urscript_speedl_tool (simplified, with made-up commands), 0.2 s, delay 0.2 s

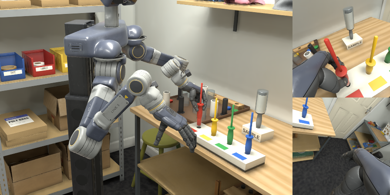R 95 514 977, 0 100 0, 98 0 -19, 96, tips 15 -12 123, 21 106 124, 4 106 125, -13 107 122, -28 104 102. L 258 589 1482, 18 92 -34, -89 0 -45, 16, tips 16 -32 124, 24 -62 125, 7 -63 125, -10 -43 56, -22 -42 51. Base. Camera 731, 0 34 94, 100 -1 0

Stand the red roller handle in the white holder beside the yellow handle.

right: speedl(in_tool([0.000, 0.000, 0.000, 0.00, 0.00, 0.00]), a=5)
right: rq_move(0)
right: set_thumb([0.000, 0.000, 0.000])
right: set_index([0.000, 0.000, 0.000])
right: set_middle([0.000, 0.000, 0.000])
right: set_ring([0.000, 0.000, 0.000])
right: set_little([0.000, 0.000, 0.000])
left: speedl(in_tool([-0.012, 0.001, 0.029, 0.00, 0.00, 0.00]), a=5)
left: rq_move(252)
left: set_thumb([0.000, 0.000, 0.000])
left: set_index([0.000, 0.000, 0.000])
left: set_middle([0.000, 0.000, 0.000])
left: set_ring([0.000, 0.000, 0.000])
left: set_little([0.000, 0.000, 0.000])
set_base([0.000, 0.000, 0.00])
